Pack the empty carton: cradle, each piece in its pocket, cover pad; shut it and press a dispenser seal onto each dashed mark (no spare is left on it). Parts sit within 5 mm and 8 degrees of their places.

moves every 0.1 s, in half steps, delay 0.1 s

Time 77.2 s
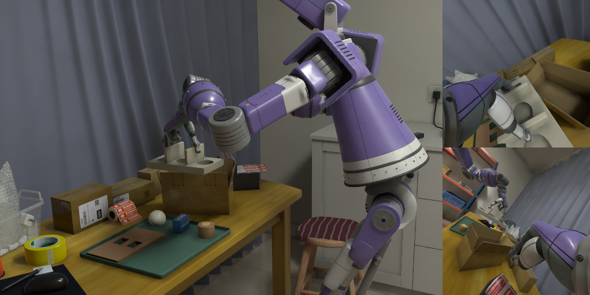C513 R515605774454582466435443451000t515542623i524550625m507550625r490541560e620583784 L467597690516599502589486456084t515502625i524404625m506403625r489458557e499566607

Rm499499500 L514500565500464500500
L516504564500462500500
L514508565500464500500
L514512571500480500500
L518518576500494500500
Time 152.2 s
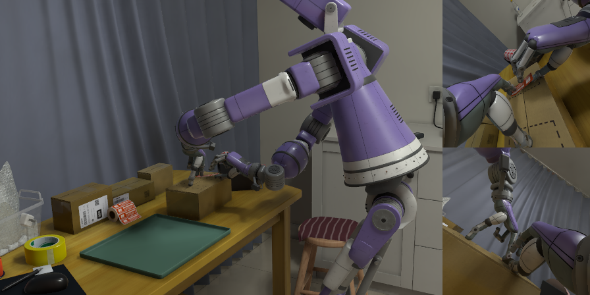C513 R489630734423547543459412522017t515530623i524562626m507562625r490540565e583600760 L471633728483598506477501403096t515510622i524393624m507394625r490460566e491563635

Rt500497501 Lm499500500
hold
hold
Lt503498500m500499500
Rt500498502
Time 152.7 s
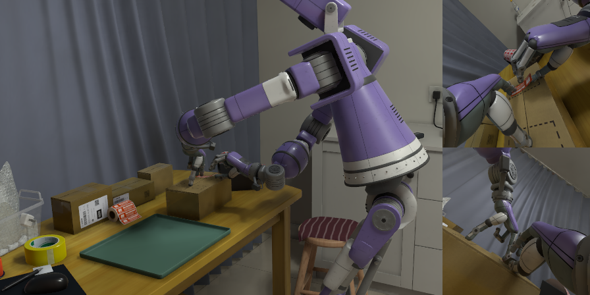C513 R490630734423547543459412522017t515530624i524562626m507562625r490541566e583600760 L471633728483598505477501403096t515510622i524393624m506394625r490460566e491563635

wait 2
Li500502501m500500501
R502502499t500498500 Lt504499501
R507502496
R516502490
R523500488 L501516496
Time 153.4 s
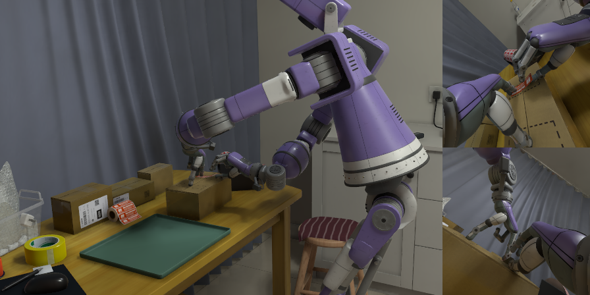C513 R491630733423547543459412522016t515531625i524562626m507562625r490541566e584600760 L471633728483598506477501403096t515510623i523394624m506394625r490460566e491563635

R530496483
R537494479
R544488498500494500500t500501500e526492525 L501512496503500497500i501501500
R552480533501486502500e542468566 L498502494513502495500
R557478563499478503500e558450590 L499498492517510494500i500499500
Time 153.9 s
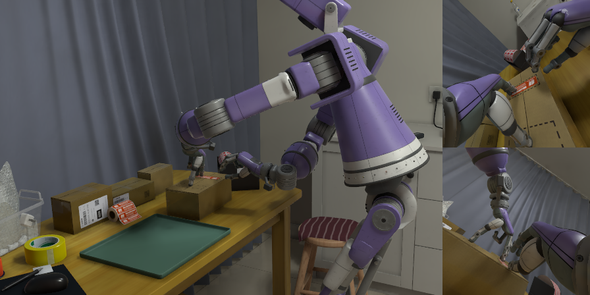C513 R502628731421547540458412521017t515530625i524562626m507562625r490541566e592598766 L471633728484598508476504403096t515510623i524397625m506393626r490460566e491564633

R566492577499476503500t500501500e569440590 L506500492515520495500i500496499
R570502582501478504500e570436580 L512504492509526497500
R572506585501478504500e570432567 L514508493500526500500
R571508583501478502500e566432556 L513512495491520503500
R571508583501478502500e561432547 L508514499482508508500
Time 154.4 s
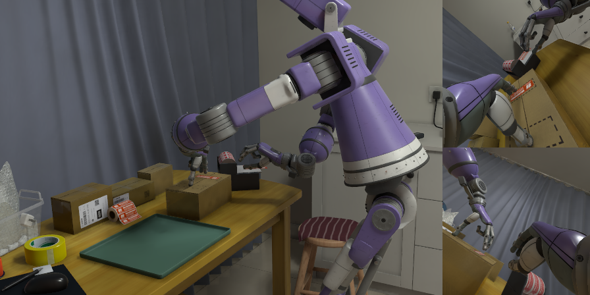C513 R520626751413545522457411512016t515531625i524562626m507562625r490541566e610581787 L474632726488598516459509409096t517509623i524395624m506393626r490460566e492566633

R571508583501478502500e555436536 L504518501484500508500t502500500
R568506580501478502500e547442526 L502518499492498503500
R570506582501478502500e541448520 L501520497t499501500
R571508583499478503500 Lt498503500m500501500
R561518579499480503500 Lt498503500i500499500
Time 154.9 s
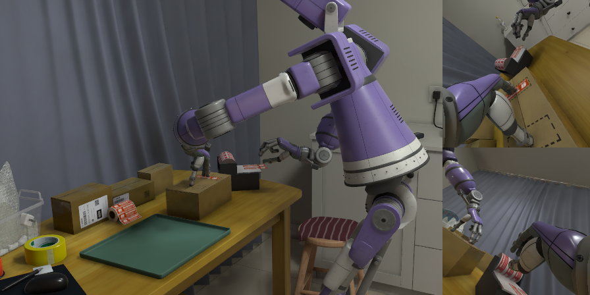C513 R540628773410543504457410502016t515531625i524562626m507562625r490541566e623565794 L475633726484598508458501409096t517509623i524395624m506394625r490460566e491564635

R547534569501482502500 Lt498503499
R525550548500488500500 L498512494501502497500
R499566522 L496502493513504494500
R486556503500500500500 L497498491514512493500t499501499
R489528498 L505500490509522495500t500499500
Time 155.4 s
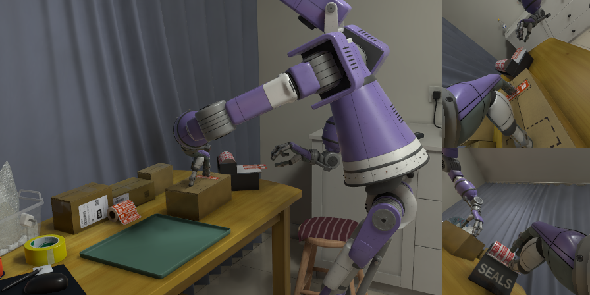C513 R548640786410542492458409497016t515531625i524562626m507562625r490541566e619574791 L475633726487598514456507411096t514513622i524395625m506394625r490460566e492566633

R496506499 L509504495498522501500t500497500e499498511
L508510499488510508500t500497501e493482517
L505512502486500509500t501496501
L503516501t501495502
L501518497t501500501
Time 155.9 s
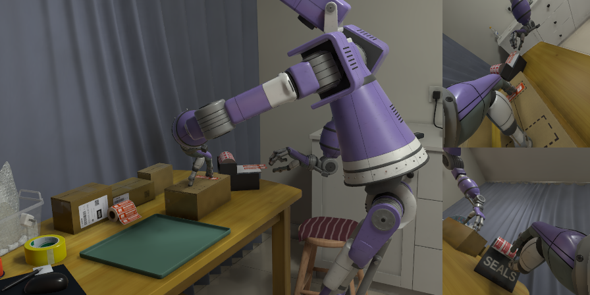C513 R547642786410542493458409496016t515531625i524562626m507562625r490541566e618575790 L476633725485598510447500415096t515510623i524395625m506394625r490460566e491564636

Lt500503500m500500501
Lt501503500
Lt501503499
L499512496501502497500i501498499m501499501
L496502495510504492500t502503499i501497499
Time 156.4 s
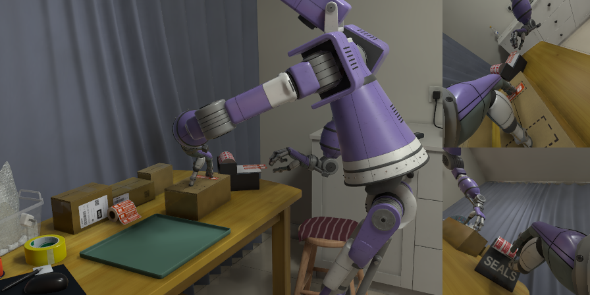C513 R547642785410542493458409497016t515531625i524562626m507562625r490541566e618575790 L476634726485598511447502415096t514511623i523396625m506394625r490460566e492565636

L496496493515510488500
L501496489513520489500i500497499
L507500489509526495500
L509506490500528500500t501500500i500501501
L508510493492520507500t501499500
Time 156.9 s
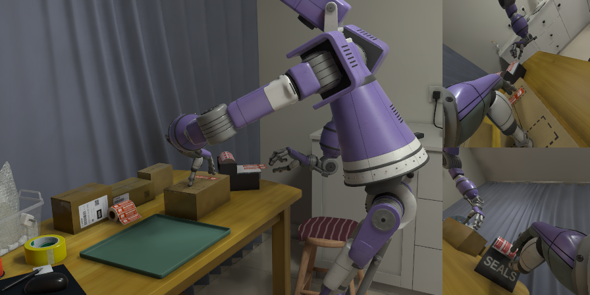C513 R547642786410542493458409497016t515531625i524562626m507562625r490541566e618575790 L478632724494598521435512425096t516513623i524393624m507393626r490460566e493568636

L508512497486506513500t501498500
L504514501487500513500
L503514501494500506500t502498500
L501518497t500500501m499500500
hold
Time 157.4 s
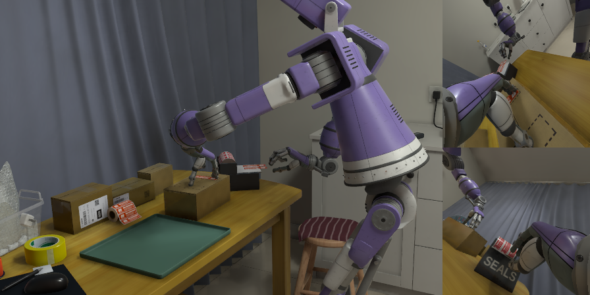C513 R547642785410542493458409496016t515531625i524562626m507562625r490541566e618575790 L479633723487598513430500428096t516511623i524395624m507393625r490460566e492566637

L499518498t499501500
Lt499501500m500500501
Lt499502499i500499500
hold
hold
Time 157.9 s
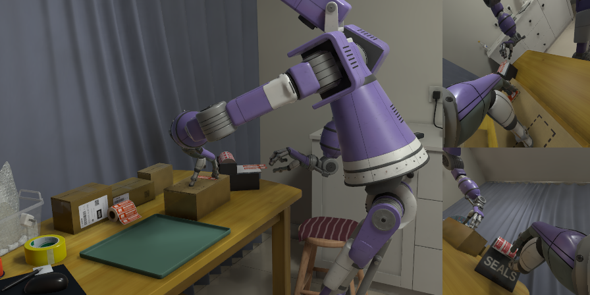C513 R547642785410542493458409497016t515531625i524562626m507562625r490541566e618575790 L479634723488598514430501428096t515511623i523395624m506394624r490460566e492566637

R499502503 Lt499503499i501499499
R497502503 Lm500500502
hold
Lt499503499m501499502
Li501496498
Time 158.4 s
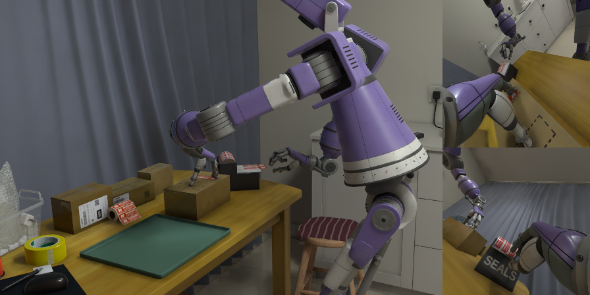C513 R547642786410542493458409497016t515531625i524562626m507562625r490541566e618575790 L479633723488598514430502428096t515512623i523397625m506395625r490460566e492566637

R496500501 L497514499
R479500501 L497492497e492484501
R461500498 L489470491494496502500i501495498e489472491
R463498496 L462466475496484499500t500499500i501496498m500500499e490474478
R473498496t500504500i499496500m500497500 L438480454496474495500i500497499e495482468
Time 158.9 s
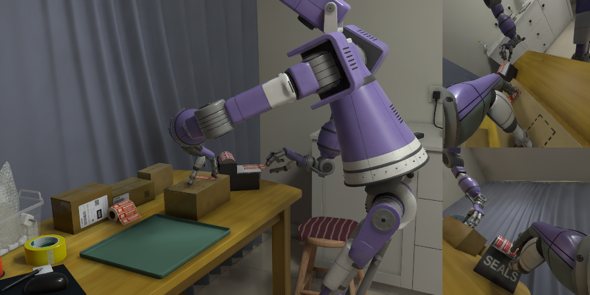C513 R542642786410542493458409497016t515531625i524562626m507562625r490541566e616576790 L477629722487598512432500426096t515514622i524396625m507393627r490460566e490562634

R484500497t500506500i499494500m500495500 L428494444496470493500i500498500
R489500499t500506500i500494500m500495500 L421494443496466495500
Rt500506500i500493500m500494500 L426498445496468495500
Rt500506500i500493500m500494500 L424498444496468495500
Rt500506499m500494499 L429498446498470494500
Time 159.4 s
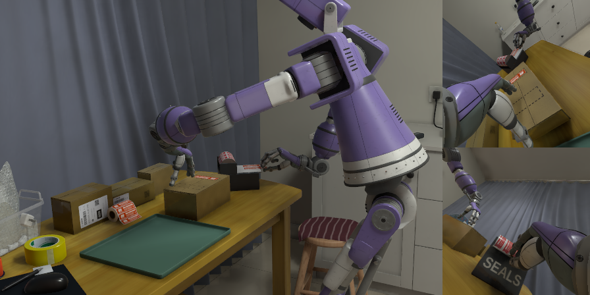C513 R538642785410542493458409497001t515539625i524554626m507555626r490541566e615576790 L457627706490599505457500410096t515513623i524394624m507393626r490460566e490560627

Rt500505498i499496498m499499499 L437496452498472494500
Rt501510496i498494497m499497497r500500498 L457500468497482497500
Rt501515494i498492496m499495496r500500497 L478500484497490499500e498492501
Rm499494497 L492500496500496500500e497492499
Rr500500497 Le499496498
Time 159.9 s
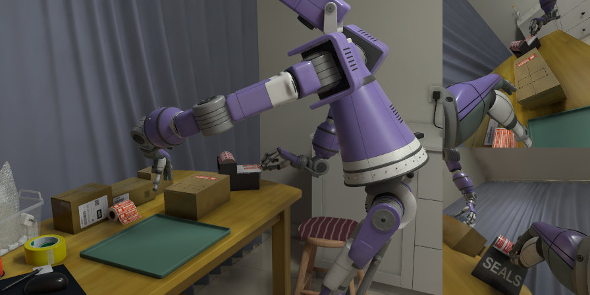C513 R538642785410542493458409497000t515542624i524553626m506554625r490541564e615576790 L445627697494600502474500403096t515512623i524394624m507393626r490460566e490559626

Rr500500497
Rm500494497
Rr500501497
Ri497491496
hold
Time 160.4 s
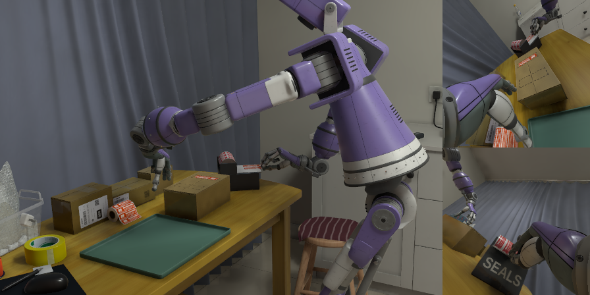C513 R538642785410542493458409497000t515543624i524553626m506554625r490542558e615576790 L444627697493600502474500403096t515512623i524394624m507393626r490460566e490559626

Rr500501498
hold
hold
Rt502512496i498491497r500501499
hold
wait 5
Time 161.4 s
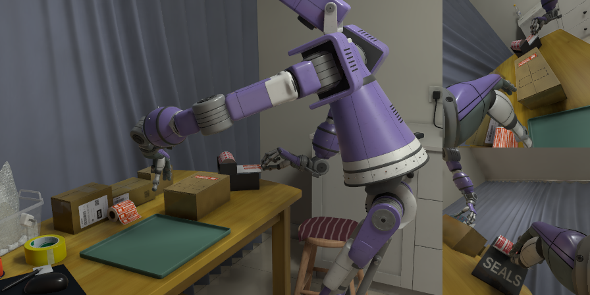C513 R538642785410542493458409497000t515543624i523553626m506554625r490543556e615576790 L445627697493600502474500403096t515512623i524394624m507393626r490460566e490559626

hold
hold
hold
hold
hold
hold
hold
hold
hold
hold
Rt501511496i498490496
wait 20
R504488501e500486506
R509472501e509474514
R507456502
R498440501
R494428500
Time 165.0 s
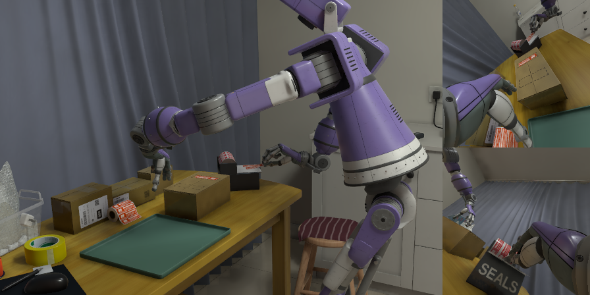C513 R539635785410543493457410497000t515542624i524552626m506554625r490543556e619568794 L445627697493600502474500403096t515512623i524394624m507393626r490460566e490559626

R495420498498504501500 L499500498
R490416489498510501500
R478416478500516500500
R454444459499516498500
R431476439500516500500e467522503
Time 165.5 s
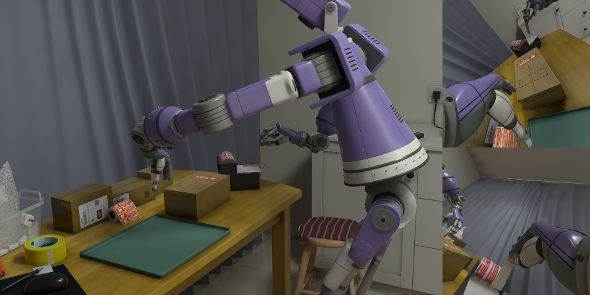C513 R535613782410543502457410501000t515542624i524552626m506554625r490543556e627555797 L445627697493600502474500403096t515512623i524394624m507393626r490460566e490559626

R419496431500516500500e442546499
R418500429499516498500e436554492
R423502429499516498500
R420504428500514500500
R418502429500514500500
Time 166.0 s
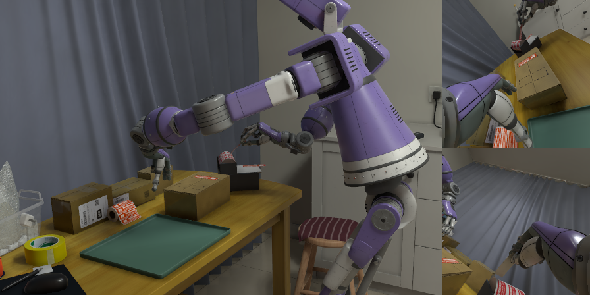C513 R513612763412544515457410508000t515542624i524552626m506554625r490543556e609571793 L445627697493600502474500403096t515512623i524394624m507393626r490460566e490559626

R422500432501516497500e419558460
R423500431501516497500e414554453
R421502430499516498500e415552443
R418502429499516498500e413552432
R421500430499516498500e418542427
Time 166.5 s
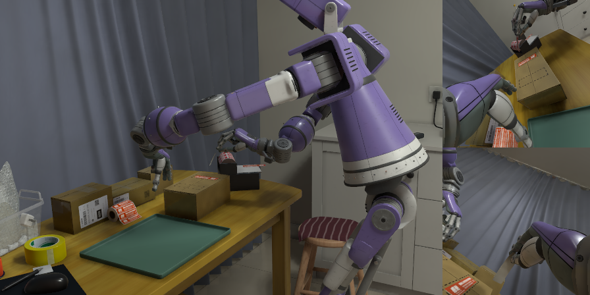C513 R491612745415545528457411515000t515542624i524552626m506554625r490543556e586586779 L445627697493600502474500403096t515512623i524394624m507393626r490460566e490559626

R420502428499514498500e416536417
R418500429500514500500e420528409
R421500430499516498500e424520401
R423502429499516498500e426512396
R435508440499512498500e442504404
